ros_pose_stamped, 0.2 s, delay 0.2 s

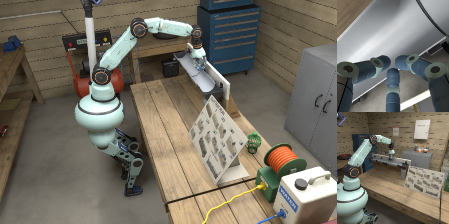R 610 -74 294, 12 0 -99, 94 33 11, 8, tips 0 -12 147, 10 6 147, -10 6 147. Base. Camera 27 -1544 1068, 18 79 -58, 96 -27 -6
pose: {position: {x: 0.6102, y: -0.0742, z: 0.2943}, orientation: {x: 0.577, y: 0.815, z: 0.035, w: 0.048}}
gripper: {position: 0.0082}
thumb: {thumb_x: 0.0000, thumb_y: -0.0122, thumb_z: 0.1465}
index: {index_x: 0.0104, index_y: 0.0062, index_z: 0.1467}
middle: {middle_x: -0.0102, middle_y: 0.0063, middle_z: 0.1467}
base: {forward: 0.0000, left: 0.0000, turn_left: 0.000}

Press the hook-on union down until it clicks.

pose: {position: {x: 0.6320, y: -0.0023, z: 0.3102}, orientation: {x: 0.686, y: 0.709, z: 0.114, w: 0.116}}
gripper: {position: 0.0089}
thumb: {thumb_x: 0.0000, thumb_y: -0.0125, thumb_z: 0.1466}
index: {index_x: 0.0108, index_y: 0.0066, index_z: 0.1469}
middle: {middle_x: -0.0106, middle_y: 0.0067, middle_z: 0.1469}
base: {forward: 0.0003, left: 0.0000, turn_left: 0.000}
